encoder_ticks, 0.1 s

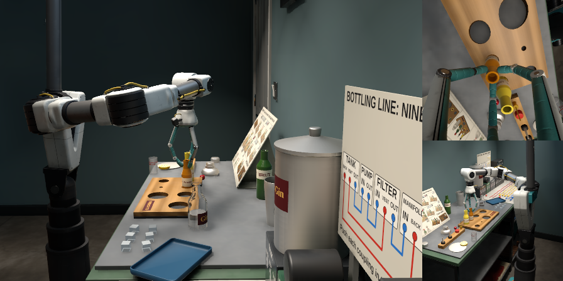R joints 103 37 -88 100 -81 95 116, 498 -74 121, -1 2 -100, -61 79 3, 22, tips 0 -18 199, 14 9 199, -15 9 200. Torso joints 287. Base. Camera 616 -1458 481, -2 98 -19, 100 2 -2
3222,2467,1049,3182,1122,3130,3366,22,0,-18,199,14,9,199,-15,9,200,287,0,0,2048

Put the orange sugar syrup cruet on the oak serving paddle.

3221,2467,1048,3181,1120,3129,3366,24,0,-20,198,15,10,198,-15,10,199,287,0,0,2048
